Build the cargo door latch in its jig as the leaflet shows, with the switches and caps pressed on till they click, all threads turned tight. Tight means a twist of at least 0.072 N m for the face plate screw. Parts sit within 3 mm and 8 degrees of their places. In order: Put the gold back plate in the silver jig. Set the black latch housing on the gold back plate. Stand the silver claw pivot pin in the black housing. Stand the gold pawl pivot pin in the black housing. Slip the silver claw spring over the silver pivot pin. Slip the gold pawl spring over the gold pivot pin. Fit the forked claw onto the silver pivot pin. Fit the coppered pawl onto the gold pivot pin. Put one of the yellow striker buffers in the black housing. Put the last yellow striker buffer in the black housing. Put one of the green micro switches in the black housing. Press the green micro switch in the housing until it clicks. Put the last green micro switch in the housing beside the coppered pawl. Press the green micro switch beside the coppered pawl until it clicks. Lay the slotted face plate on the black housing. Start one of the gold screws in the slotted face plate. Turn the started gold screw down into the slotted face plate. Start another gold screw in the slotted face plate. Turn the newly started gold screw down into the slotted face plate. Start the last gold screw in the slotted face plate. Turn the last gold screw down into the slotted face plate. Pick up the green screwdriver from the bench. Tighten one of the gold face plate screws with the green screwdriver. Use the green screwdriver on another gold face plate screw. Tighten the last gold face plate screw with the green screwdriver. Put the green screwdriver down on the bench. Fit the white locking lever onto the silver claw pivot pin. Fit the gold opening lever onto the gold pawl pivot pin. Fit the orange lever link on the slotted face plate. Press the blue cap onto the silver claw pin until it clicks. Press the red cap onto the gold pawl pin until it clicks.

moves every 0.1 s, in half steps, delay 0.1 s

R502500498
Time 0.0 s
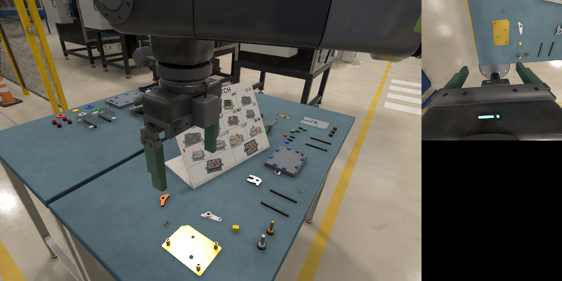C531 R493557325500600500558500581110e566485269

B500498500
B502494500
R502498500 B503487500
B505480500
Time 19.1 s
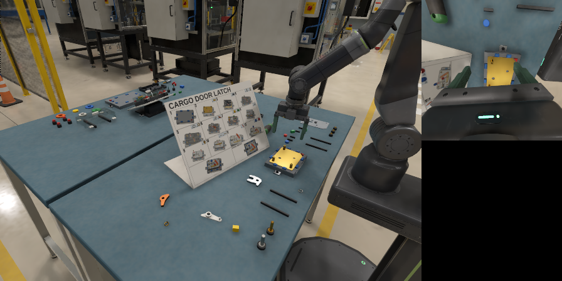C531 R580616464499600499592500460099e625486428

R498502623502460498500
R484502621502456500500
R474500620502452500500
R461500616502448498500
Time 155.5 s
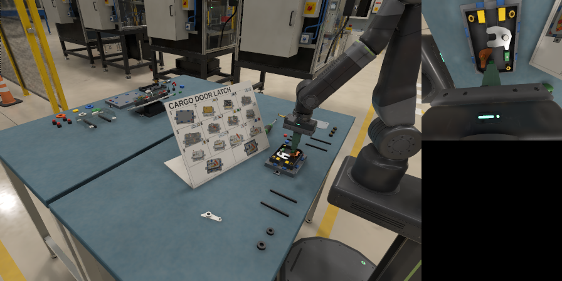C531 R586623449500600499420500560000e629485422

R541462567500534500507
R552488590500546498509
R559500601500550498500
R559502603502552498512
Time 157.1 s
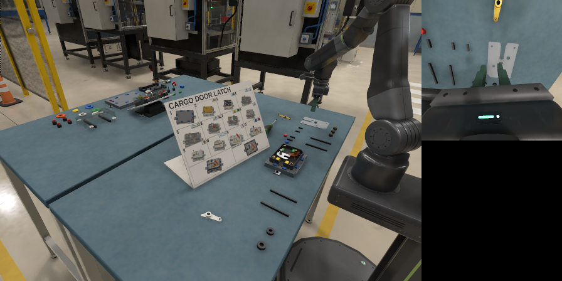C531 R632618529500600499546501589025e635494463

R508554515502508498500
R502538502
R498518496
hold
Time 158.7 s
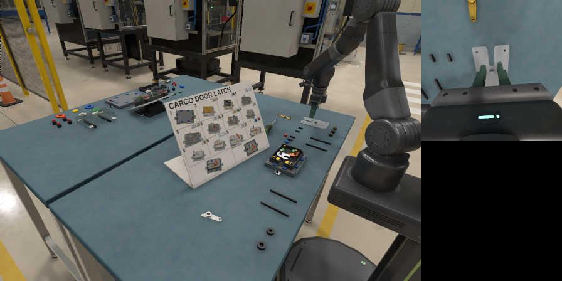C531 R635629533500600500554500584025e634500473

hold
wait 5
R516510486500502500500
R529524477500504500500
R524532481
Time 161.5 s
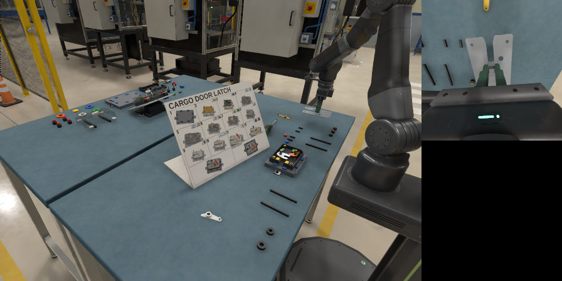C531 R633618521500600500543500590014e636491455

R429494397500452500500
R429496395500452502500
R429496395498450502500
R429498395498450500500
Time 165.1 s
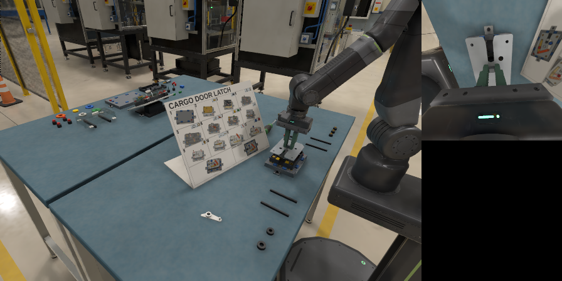C531 R576618438499600500419499559014e627485418

R506502505
R505502507
R505502507
R505502507
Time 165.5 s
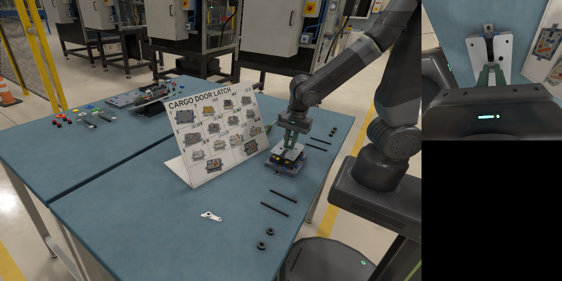C531 R576619439499600500419499559014e626485418

R506502505
R506502505
R506504505
R504506502
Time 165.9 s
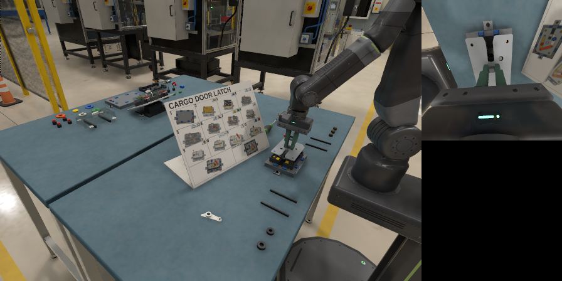C531 R577620440499600500419499559014e625486419

R502508500
R500508500
R500508500
R502508500
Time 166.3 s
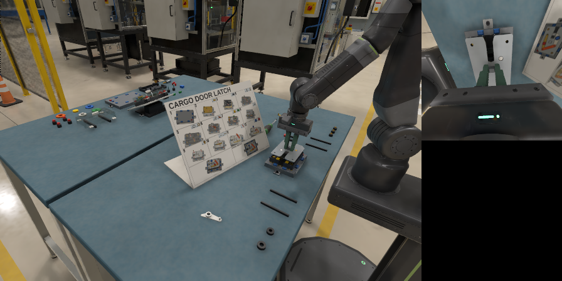C531 R577622441499600500419499559014e623486419

R502508500
R500508500
R500508500
R502508500
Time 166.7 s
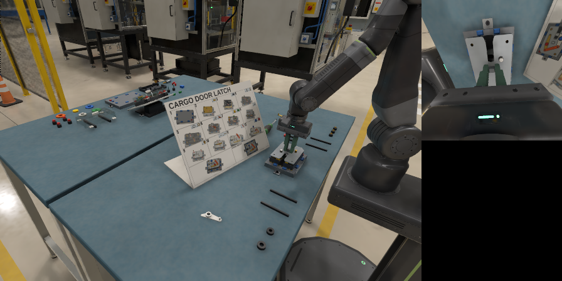C531 R577624441499600500419499559014e621487419

R502506500
hold
hold
R502498500
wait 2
R500498500
R500500500500500500510
R500500500500500500504
hold
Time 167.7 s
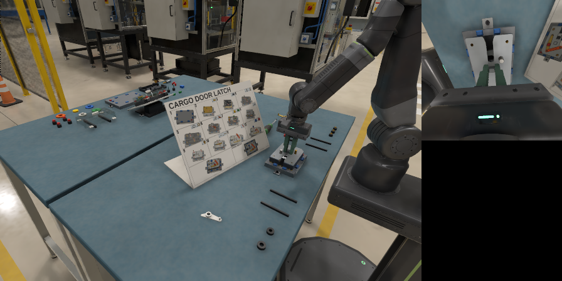C531 R578626441500600500419500559014e619487419

hold
hold
hold
hold
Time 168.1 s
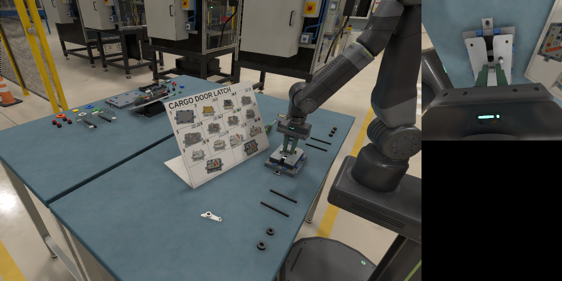C531 R577626441500600500419500559018e619487419

hold
R502472500
R507450505500502500500
R537454530500518500500
R568470560500536500500
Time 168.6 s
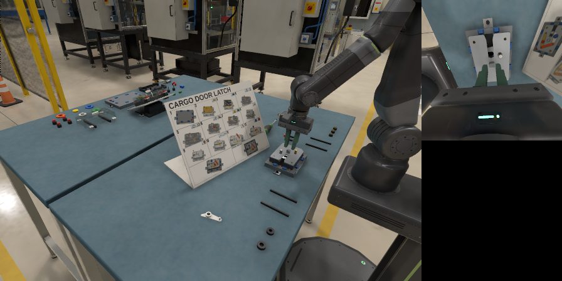C531 R581618443500600500423500564018e629485419

R584486576500546500500
R591496581500550498500
R593500581500552498500
R593500581500552498500
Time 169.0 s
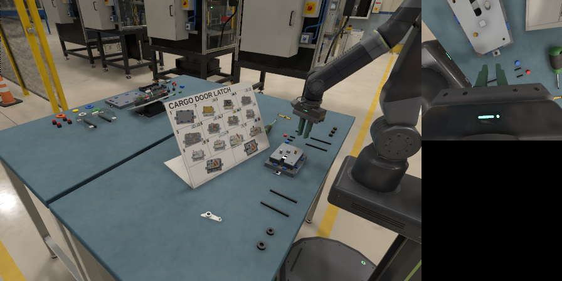C531 R597616458499600499447500585018e637484421

R593500583502550498500
R591500583502550498500
R593502583502552498500
R593502583502552498497
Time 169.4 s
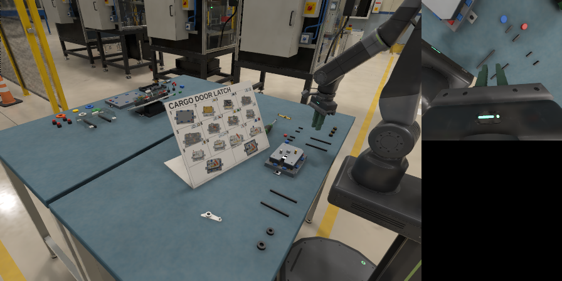C531 R620616479499600499488500599018e641484427

R593500583500550498500
R590504579500548496497
R573526565500540496497
R551548544502528498500
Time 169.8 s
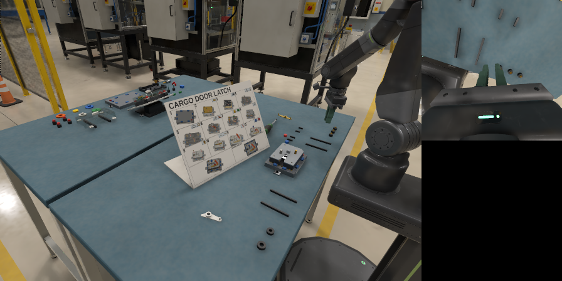C531 R636617494499600499520501598015e641485436

R526550523502514498500
R507540507
R500522500
hold
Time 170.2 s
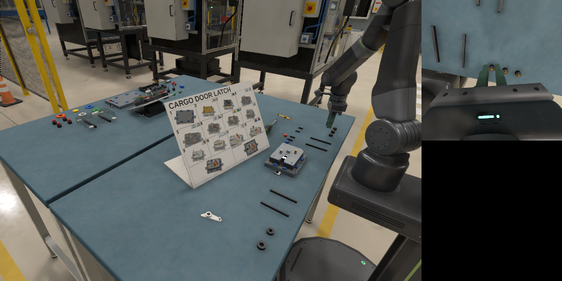C531 R641627498500600500529500596015e639489451

hold
hold
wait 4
R498498496
hold
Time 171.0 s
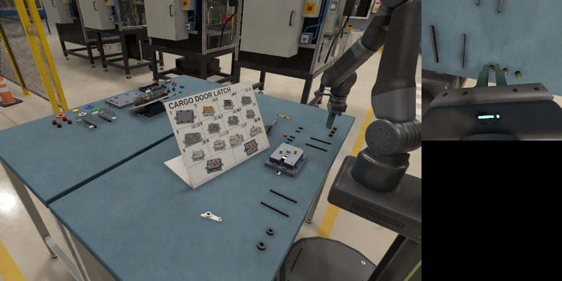C531 R641627498500600500529500596015e639489451

R500500498
hold
hold
hold
hold
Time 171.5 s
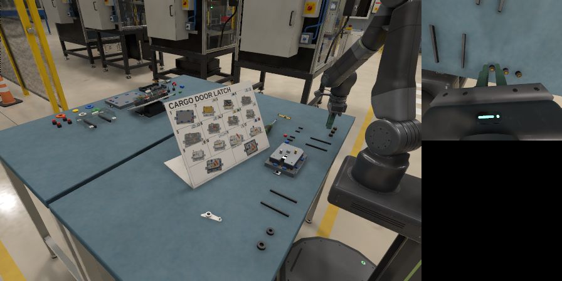C531 R641627498500600500529500596015e639489451

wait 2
R517512492
R532526488
R525534491
R513532495
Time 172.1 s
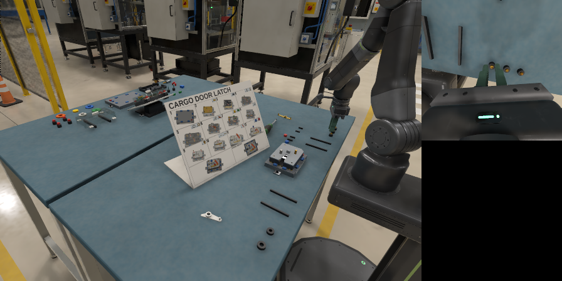C531 R645631497500600500529500596015e640490453

R504518496
hold
hold
R498500498500500500485
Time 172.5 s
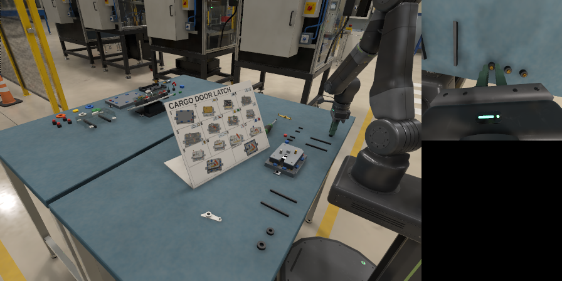C531 R646634496500600500529500596015e639492458

hold
hold
R500498500
hold
hold
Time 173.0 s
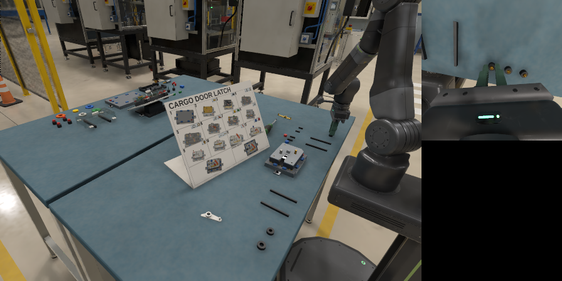C531 R646634497500600500529500596009e639492458

hold
hold
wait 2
R500474498
R498446496
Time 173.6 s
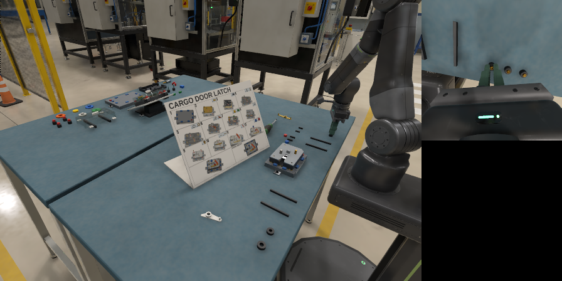C531 R646632497500600500529500596007e640491456

R491424491500490500500
R478420483500476500500
R456442465500452500500
R435472450500430500500
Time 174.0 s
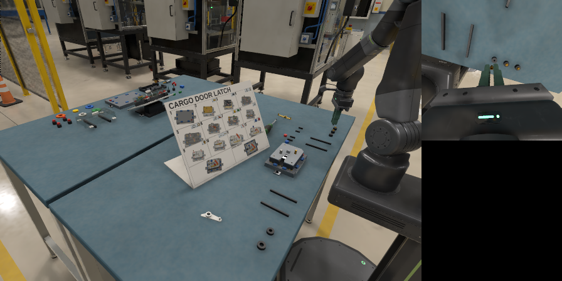C531 R643618494500600500516500599007e643486441

R428492443500422500500
R426498443498420500500
R426500443498418502500
R426502443498418502500
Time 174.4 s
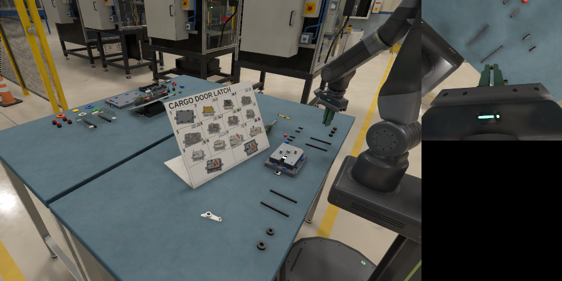C531 R625616480501600500451500587007e642484427

R426502443500418502500
R426500443500418502500
R426500443498418502500
R426502443498418502500
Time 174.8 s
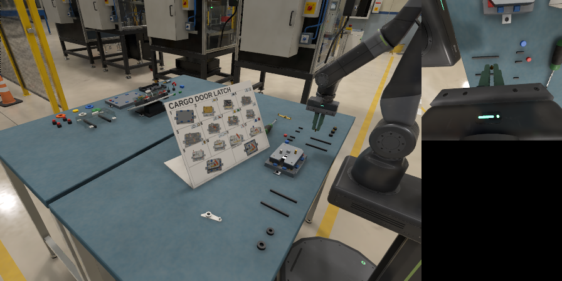C531 R609616468501600500409501542007e641483422

R426502443498418502500
R426500443498420502500
R426500443500420502500
R426502443500418502500
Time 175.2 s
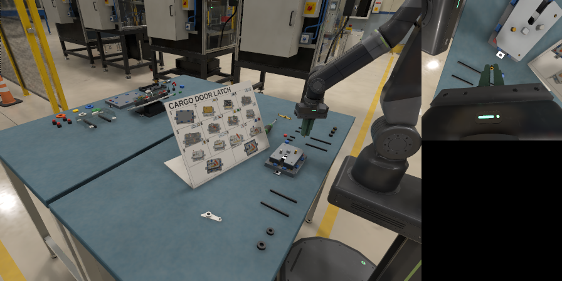C531 R593616455500600501402501481007e637484421

R426502445498418500500
R426500445498418500500
R428500443498418502500
R430502446498422502500
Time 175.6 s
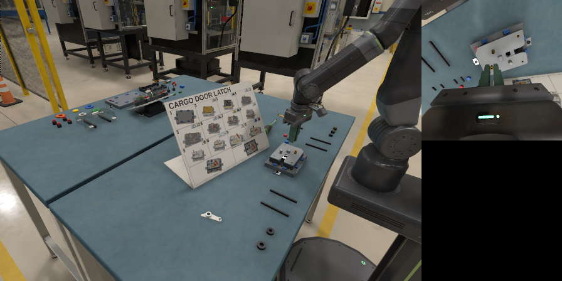C531 R578616443500600501431501427007e629485419

R435508450498428500500
R444514457498438500500
R465522474498462502500
R485528490500484502500
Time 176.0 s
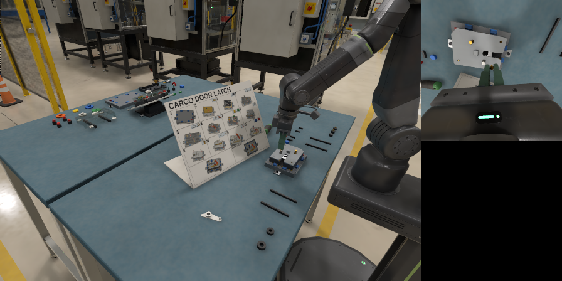C531 R566619434501600500469500405007e620487417

R496520498
hold
hold
hold
hold
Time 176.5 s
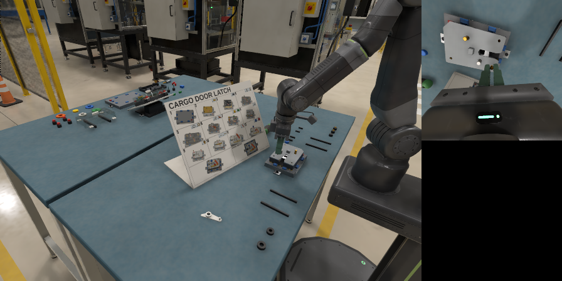C531 R565621434500600500471500404007e617488416

hold
R502498502
hold
hold
R502500500
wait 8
R500500502
R496502502
R494504503500498500500
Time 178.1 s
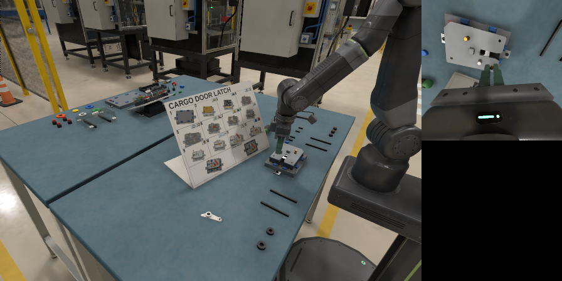C531 R565621434500600500471500404007e617488417

R492506503
R492506503
R494504503
R496504504
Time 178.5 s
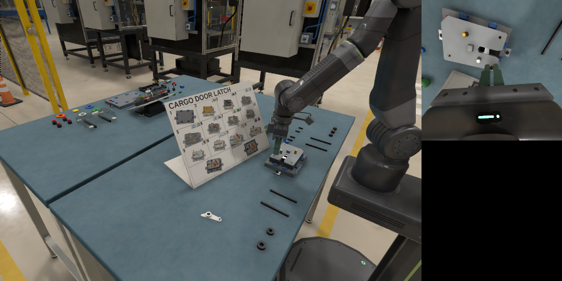C531 R563623435500600500471500404007e614489417

R498506502
R500508500
R502508500
R502506500
